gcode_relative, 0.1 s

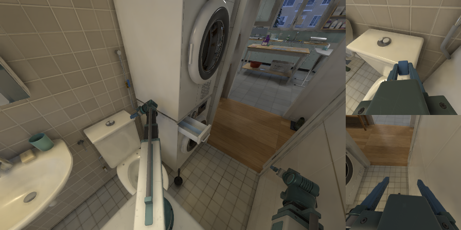R 631 -208 836, 70 -4 -71, -7 -100 0, 80. L 372 794 860, -34 72 -61, 90 43 0, 27. Camera 26 57 1478, 59 50 -63, 65 -76 0

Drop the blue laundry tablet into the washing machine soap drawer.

T2 G91 G1 X2.9 Y-22.7 Z-0.2 A0.2 B-0.1 C-1.4 S17.4
